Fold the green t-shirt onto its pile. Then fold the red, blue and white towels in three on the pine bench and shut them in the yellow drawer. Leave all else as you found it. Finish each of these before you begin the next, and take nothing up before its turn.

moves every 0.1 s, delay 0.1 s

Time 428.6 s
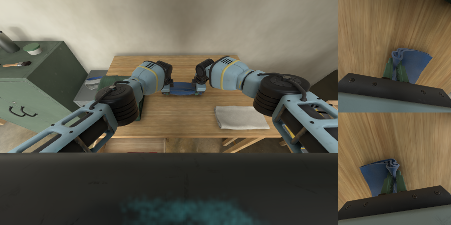C557 R543639381500599517500517401011e575560307 L495641381506598520499480598011e461564302 E500557

R500476496 L499475497499499505500
R500468497 L500467496499499504500
R500466495 L499466493498500502500
R500465493499500500500 L499466491498500500500
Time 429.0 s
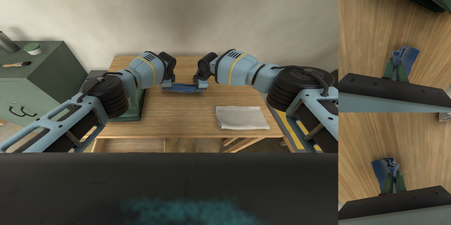C557 R543628380500598520501520402011e582554307 L495630380500598520499480598011e454559306 E500557

R499469488 L499469488498500500500
R499473480497500500500e516480496 L499474479497500500500
R499477472496500500500 L498478471496500500500
R498482466497500500500 L497482464496500500500
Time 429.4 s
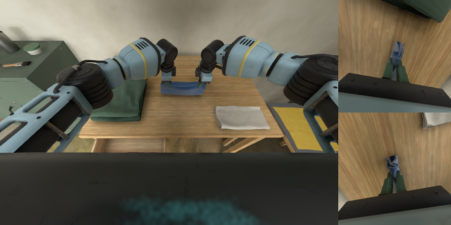C557 R543614375500598518501518402011e589545305 L495616375499598518499482598010e443553309 E500557

R497488462497500500500 L496488461496500500500e469494501
R498492461497500500500 L497493461496500500500e473496500
R498496462497500500500 L497497462e478499499
R498499462497500500500 L497499462497500501500e480501498
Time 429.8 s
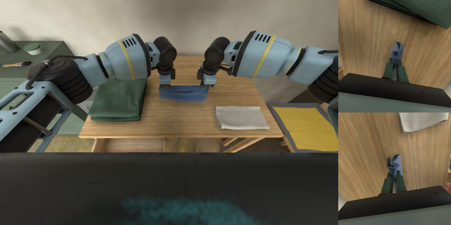C557 R542608359500599515501515401011e598540302 L494610360500599514499486599010e429550309 E500557

R497498462497500500500 L497499461e482501498
R497500460 L496500460497500500500e483502497
R497499461498500500500 L496499461497500500500
R497500463497500500500 L497499463497500500500
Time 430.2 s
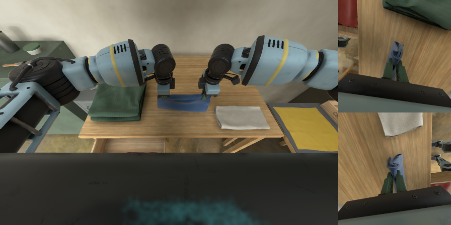C557 R541607343500599512501512401011e605539298 L493608343500599512499488599010e421551308 E500557

R498501466e508498495 L497501466
R499500472498500500500e506497496 L498501472498500501500
R499500478e504498497 L498501478498500501500
R499501485498500500500 L499500485
